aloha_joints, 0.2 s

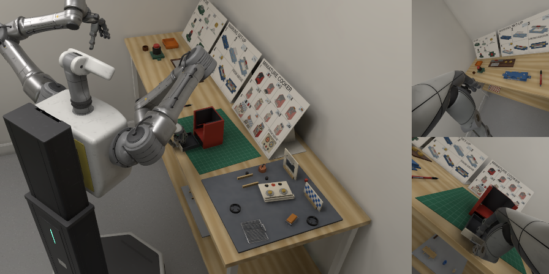R joints 112 19 -113 125 -115 89 -19, 449 -64 30, 18 -8 -98, 86 -46 19, 12, tips 16 36 134, 25 64 135, 7 64 135, -11 47 60. L joints 67 102 -24 137 94 -96 74, 465 381 378, 0 0 -100, -95 -32 0, 104, tips 9 10 133, 25 -112 135, 6 -113 135, -11 -113 131. Torso joints 623. Base. Camera -575 -926 1148, 64 44 -63, 59 -81 3
[1.170, 1.775, -0.424, 2.382, 1.648, -1.684, 1.297, 1.00, 0.009, 0.010, 0.133, 0.025, -0.112, 0.135, 0.006, -0.113, 0.135, -0.011, -0.113, 0.131, 1.958, 0.335, -1.975, 2.183, -2.009, 1.557, -0.335, 0.12, 0.016, 0.036, 0.134, 0.025, 0.064, 0.135, 0.007, 0.064, 0.135, -0.011, 0.047, 0.060, 0.623, 0.000, 0.000, 0.000]

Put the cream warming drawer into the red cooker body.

[1.170, 1.775, -0.424, 2.382, 1.648, -1.684, 1.297, 1.00, 0.009, 0.010, 0.133, 0.025, -0.112, 0.135, 0.006, -0.113, 0.135, -0.011, -0.113, 0.131, 1.958, 0.343, -1.974, 2.169, -1.998, 1.547, -0.355, 0.00, 0.015, 0.052, 0.129, 0.024, 0.055, 0.132, 0.007, 0.057, 0.131, -0.011, 0.047, 0.060, 0.623, 0.000, 0.000, 0.000]
